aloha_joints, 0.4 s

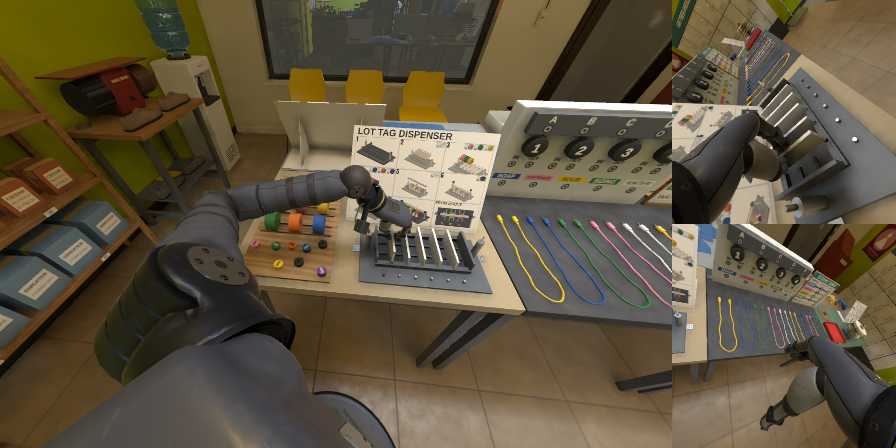R joints 110 55 -72 103 -99 95 -133, 532 -256 365, 0 0 -100, 100 0 0, 96, tips 15 -12 123, 21 106 124, 4 106 125, -13 107 122, -28 104 102. L joints 36 62 -38 116 69 -59 -12, 510 246 67, 17 6 -98, -63 77 -6, 0, tips 15 -39 123, 22 -53 125, 7 -53 125, -10 -40 59, -20 -37 55. Torso joints 628. Base. Head 46 45. Camera 107 58 541, 49 50 -71, 72 -70 0
[0.633, 1.091, -0.671, 2.028, 1.199, -1.029, -0.210, 0.00, 0.015, -0.039, 0.123, 0.022, -0.053, 0.125, 0.007, -0.053, 0.125, -0.010, -0.040, 0.059, -0.020, -0.037, 0.055, 1.913, 0.952, -1.264, 1.803, -1.727, 1.666, -2.324, 1.00, 0.015, -0.012, 0.123, 0.021, 0.106, 0.124, 0.004, 0.106, 0.125, -0.013, 0.107, 0.122, -0.028, 0.104, 0.102, 0.628, 0.000, 0.000, 0.000, 0.802, 0.794]

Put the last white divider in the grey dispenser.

[0.629, 1.083, -0.684, 2.033, 1.161, -1.028, -0.211, 0.00, 0.020, -0.073, 0.105, 0.019, -0.034, 0.116, 0.005, -0.037, 0.115, -0.010, -0.041, 0.060, -0.019, -0.037, 0.056, 1.913, 0.952, -1.264, 1.803, -1.727, 1.667, -2.323, 1.00, 0.015, -0.012, 0.123, 0.021, 0.106, 0.124, 0.004, 0.106, 0.125, -0.013, 0.107, 0.122, -0.028, 0.104, 0.102, 0.628, 0.000, 0.000, 0.000, 0.799, 0.794]
